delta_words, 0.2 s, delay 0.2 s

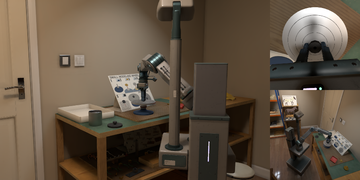R 62 301 1805, 1 100 -1, -28 0 -96, 32. Base. Camera 419, 0 13 99, 100 0 0

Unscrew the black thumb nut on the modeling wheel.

R left 1 ccw 51 tipleft 1 close 10 B500500500
